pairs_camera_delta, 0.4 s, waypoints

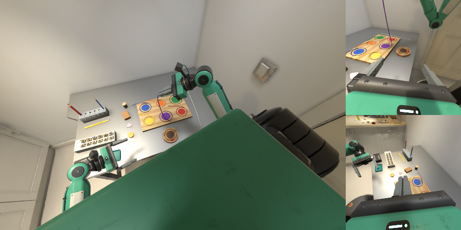R -54 -106 560, -86 24 46, -8 -94 34, 2. L -225 182 599, 78 -27 56, 52 77 -36, 110. Base. Camera 1545, 0 -55 -84

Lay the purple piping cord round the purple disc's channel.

R: position x=-36 y=-7 z=+48 rotation rx=-2.0 ry=+4.4 rz=+4.9 grip=+1 | L: position x=+0 y=+0 z=+0 rotation rx=+0.1 ry=+0.0 rz=+0.0 | base forward=+0 left=+0 turn_left=+0.0
